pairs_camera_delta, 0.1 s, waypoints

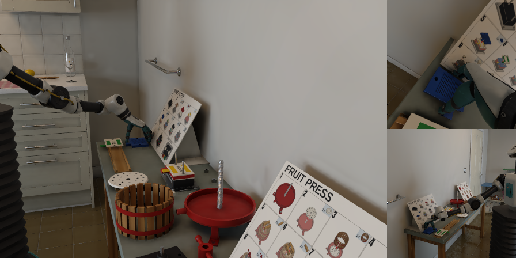R -278 54 1904, -1 96 27, 95 -7 30, 92, tips 15 -8 124, 20 97 127, 4 101 125, -12 102 121, -28 101 104. Base. Camera 596, 1 -96 -27

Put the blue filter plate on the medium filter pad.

position x=+0 y=+4 z=+1 rotation rx=+0.1 ry=+0.0 rz=-0.2 grip=+1 thumb thumb_x=+0 thumb_y=+0 thumb_z=+0 index index_x=+1 index_y=+6 index_z=-2 middle middle_x=+0 middle_y=+0 middle_z=+0 ring ring_x=+0 ring_y=+0 ring_z=+0 little little_x=+0 little_y=+0 little_z=+0 | base forward=+0 left=+0 turn_left=+0.0
